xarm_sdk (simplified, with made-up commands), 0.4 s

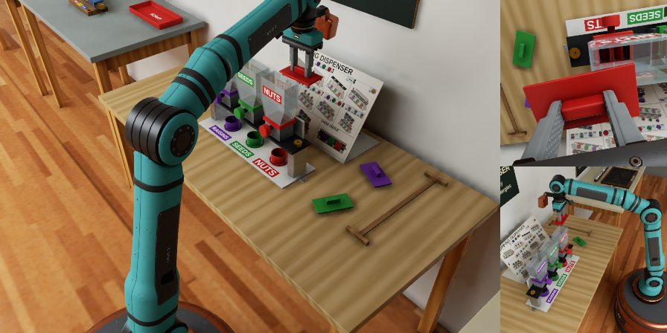R 715 218 380, 0 0 -100, -15 99 0, 43. Base. Camera -52 -683 1000, 41 65 -64, 83 -56 -4
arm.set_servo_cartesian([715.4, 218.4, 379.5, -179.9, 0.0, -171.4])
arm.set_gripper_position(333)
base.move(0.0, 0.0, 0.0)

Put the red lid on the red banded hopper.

arm.set_servo_cartesian([691.7, 286.7, 378.3, -179.8, 0.0, -176.4])
arm.set_gripper_position(256)
